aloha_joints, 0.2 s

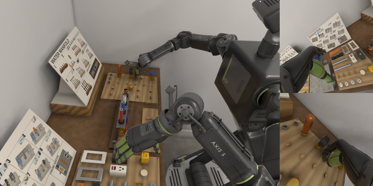R joints 51 63 -71 93 39 -93 121, 446 -476 832, 1 0 -100, 4 -100 0, 2, tips 15 38 125, 24 56 126, 6 54 125, -10 42 59, -22 41 54. L joints 75 59 -50 107 64 -90 39, 519 298 1113, 0 0 -100, -100 0 0, 96, tips 15 12 123, 21 -106 124, 4 -106 125, -13 -107 122, -28 -104 102. Torso joints 448. Base. Camera 584 650 1635, -11 -76 -64, -99 8 8
[1.301, 1.021, -0.866, 1.859, 1.125, -1.575, 0.673, 1.00, 0.015, 0.012, 0.123, 0.021, -0.106, 0.124, 0.004, -0.106, 0.125, -0.013, -0.107, 0.122, -0.028, -0.104, 0.102, 0.885, 1.100, -1.232, 1.625, 0.679, -1.623, 2.110, 0.02, 0.015, 0.038, 0.125, 0.024, 0.056, 0.126, 0.006, 0.054, 0.125, -0.010, 0.042, 0.059, -0.022, 0.041, 0.054, 0.448, 0.000, 0.000, 0.000]

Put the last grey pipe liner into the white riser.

[1.301, 1.021, -0.866, 1.859, 1.125, -1.574, 0.673, 1.00, 0.015, 0.012, 0.123, 0.021, -0.106, 0.124, 0.004, -0.106, 0.125, -0.013, -0.107, 0.122, -0.028, -0.104, 0.102, 0.910, 1.116, -1.212, 1.661, 0.697, -1.670, 2.093, 0.00, 0.015, 0.045, 0.122, 0.023, 0.052, 0.124, 0.006, 0.051, 0.124, -0.010, 0.042, 0.059, -0.021, 0.040, 0.054, 0.448, 0.000, 0.000, 0.000]
